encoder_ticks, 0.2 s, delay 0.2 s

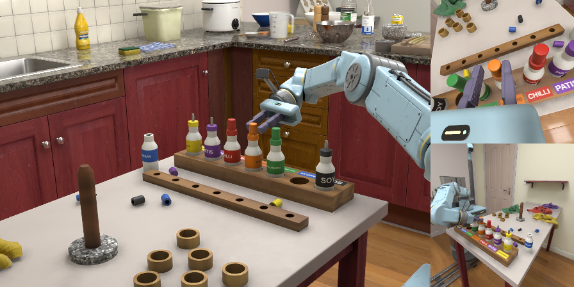R joints 43 74 18 37 0 128 19, 657 -265 141, 17 92 -34, 98 -18 0, 30. Torso joints 524. Camera -103 737 506, 63 -71 -31, -76 -65 -3
2538,2885,2247,2467,2048,3509,2259,30,524

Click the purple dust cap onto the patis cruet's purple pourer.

2533,2874,2234,2424,2019,3514,2254,30,524
